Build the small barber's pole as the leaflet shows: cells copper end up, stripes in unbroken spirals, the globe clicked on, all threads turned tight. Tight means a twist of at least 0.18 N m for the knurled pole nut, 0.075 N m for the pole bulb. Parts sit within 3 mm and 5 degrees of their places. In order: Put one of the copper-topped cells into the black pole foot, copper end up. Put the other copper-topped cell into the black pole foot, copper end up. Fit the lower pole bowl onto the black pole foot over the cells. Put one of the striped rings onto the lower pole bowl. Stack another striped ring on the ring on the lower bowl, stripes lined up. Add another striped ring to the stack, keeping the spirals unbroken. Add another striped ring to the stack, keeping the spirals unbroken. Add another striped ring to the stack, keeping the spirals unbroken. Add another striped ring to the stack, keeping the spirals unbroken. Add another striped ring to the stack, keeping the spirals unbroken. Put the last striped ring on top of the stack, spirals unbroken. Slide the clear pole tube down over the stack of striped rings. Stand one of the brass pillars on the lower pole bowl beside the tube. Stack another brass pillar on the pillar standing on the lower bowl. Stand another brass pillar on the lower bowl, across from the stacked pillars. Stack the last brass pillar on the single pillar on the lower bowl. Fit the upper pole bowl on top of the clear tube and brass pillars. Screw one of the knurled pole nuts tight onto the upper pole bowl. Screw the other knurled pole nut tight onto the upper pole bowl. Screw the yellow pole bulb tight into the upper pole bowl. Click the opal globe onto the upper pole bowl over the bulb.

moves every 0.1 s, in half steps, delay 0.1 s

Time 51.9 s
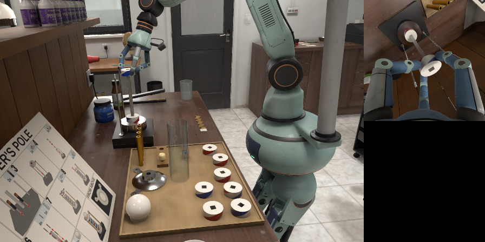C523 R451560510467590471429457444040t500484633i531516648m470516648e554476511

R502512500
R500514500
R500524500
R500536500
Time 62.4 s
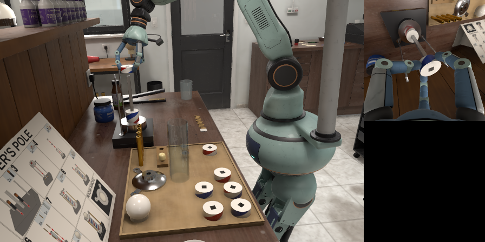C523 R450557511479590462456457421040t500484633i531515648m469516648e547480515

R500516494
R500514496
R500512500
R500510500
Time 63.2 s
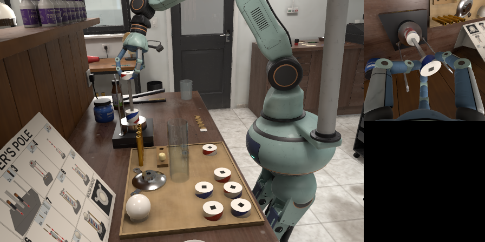C523 R450563510480590462455457422040t500484633i531515648m469516648e545481515

R500558500
R498568500
R500574500
R500574500
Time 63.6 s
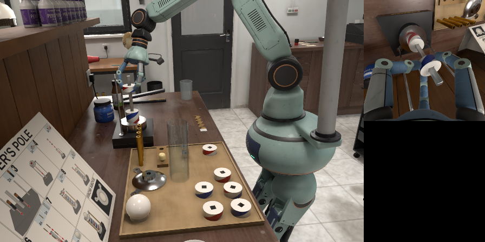C523 R450576510480590462455457422040t500484633i531515648m469516648e542483515

R500572500
R500568500
R500552502
R500536502
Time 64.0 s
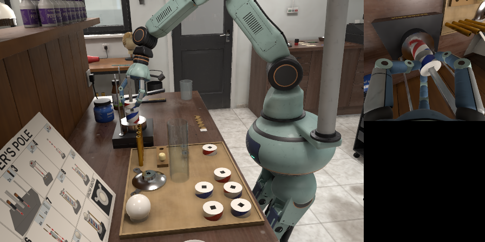C523 R451592510480590462455457422040t500484633i531515648m469516648e536487517

R500516500
hold
hold
Ri506504500m494504500
hold
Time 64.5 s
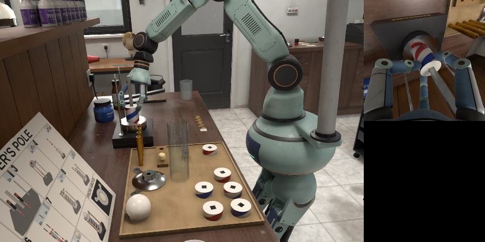C523 R451595510480590462455457422040t500484633i531515648m469516648e534489517

Ri507504500m493504500
Ri505504500m495503500
Ri502502499m498502499
Ri500502499
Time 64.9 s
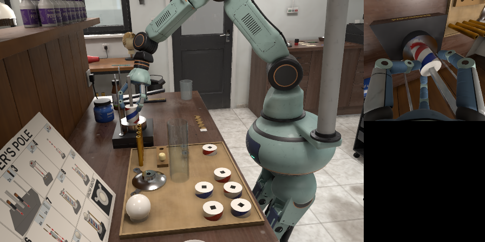C523 R451595510480590462455457422051t500484633i538520648m463520648e534489517

Ri499501499
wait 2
R502472500500504500500
R504440500502510498500
R512414499504516496500
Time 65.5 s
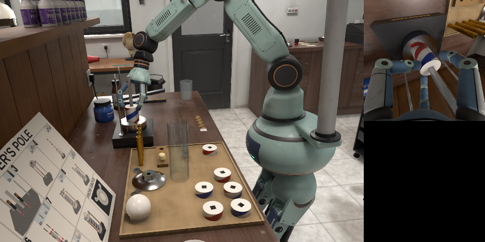C523 R451593510479590463454457422052t500485632i537521647m462521647e535488517

R522404497504522492500
R538402498504528492500
R556412497504530492500
R576430496504530492500
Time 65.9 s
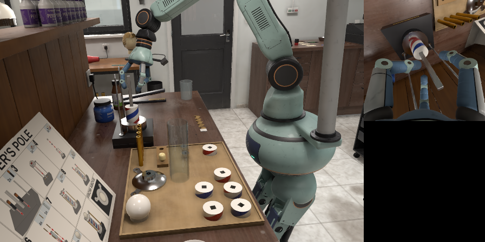C523 R455573510477592469440462430052t500485632i537521647m462521647e548479513

R590448493506532492500
R599470483506534492500
R601488469506536494500
R594506451504538494500
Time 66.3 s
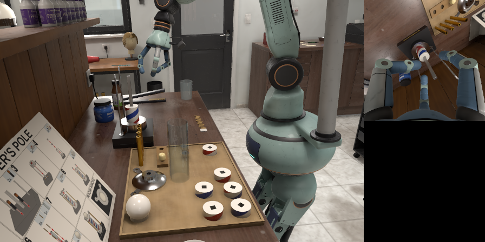C523 R474561508475594478422467446052t500485632i537521647m462521647e570471508

R583520436504538494500
R568532424504538496500
R556542417504538498500
R548546413502540498500
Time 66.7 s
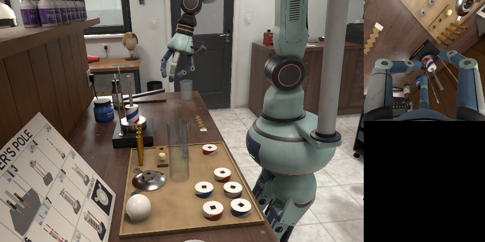C523 R492564495473596490409471470052t500485632i537521647m462521647e589469506

R543548412502540498500
R543548412502540500500
R545550412502540502500
R545550412500540504500
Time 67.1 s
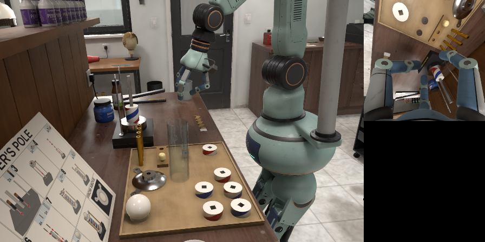C523 R503575477472596501404472496052t500485632i537521647m462521647e588469507

R543550412500538504500
R545550412500538504500
R545550412500538506500
R543548412500536506500
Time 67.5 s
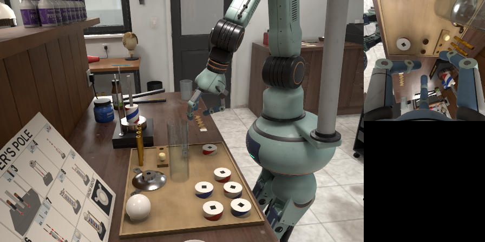C523 R513585457470594512408467523052t500485632i537521647m462521647e577470499

R544548414500534506500
R543550412500532506500
R544552414500530508500
R538562424498528508500
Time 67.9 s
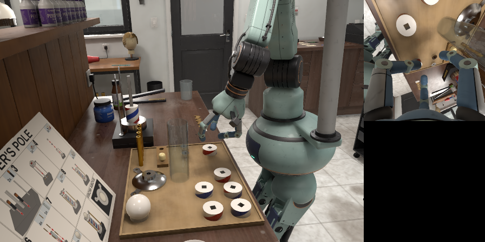C523 R522596438468592522419462545052t500485632i537521647m462521647e569475479

R529570442498524506500
R516566467500516504500
R505554488500508502500
R502532500
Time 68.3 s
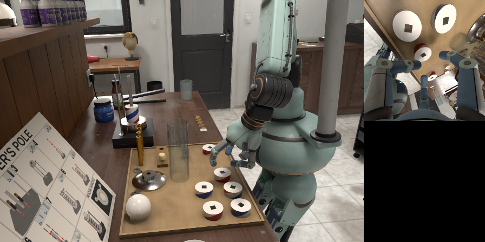C523 R529610426468590529431457558052t500485632i537521647m462521647e566485460

R500510502498500500500
hold
hold
R500514500
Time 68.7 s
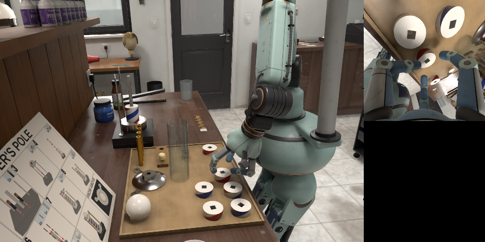C523 R529614425468590528432457559052t500485632i537521647m462521647e565487457

R500530502
R498534502498500500500
R498530500
R500520500
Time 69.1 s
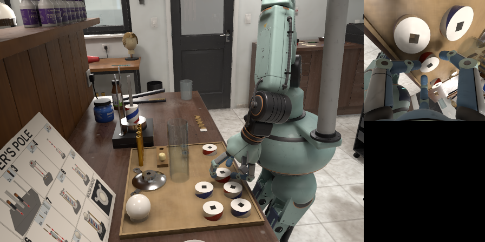C523 R529619426468590528432457559052t500485632i537521647m462521647e563489454

hold
hold
hold
Ri495497500m506497500
hold
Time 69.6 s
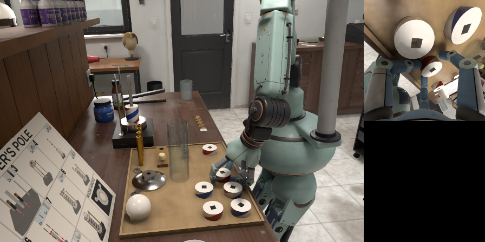C523 R529622426468591527432458559052t500485632i537521647m462521647e563490453

Ri495497500m506497500
Ri495497500m506497500
Ri495497500m506497500
Ri495497500
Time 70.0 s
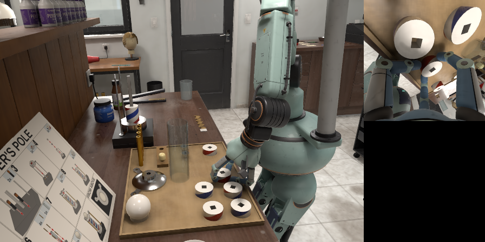C523 R529622426468591527432458559043t500484633i532518647m469518647e563490453

R500500500i495498500m506498500
Ri494498500m507498500
hold
Ri493498499
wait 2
R500482500
R500458502
R498430506500502500500
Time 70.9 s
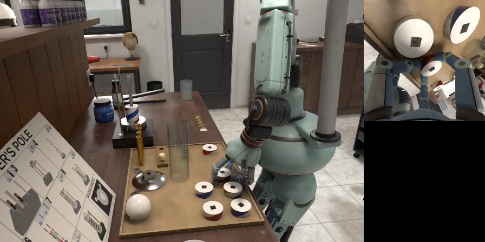C523 R529620426467590528432457559041t500484633i531517648m469517649e563490454

R493408510500504500500
R483400521500506500500
R474402533500506500500
R464408546500506500500
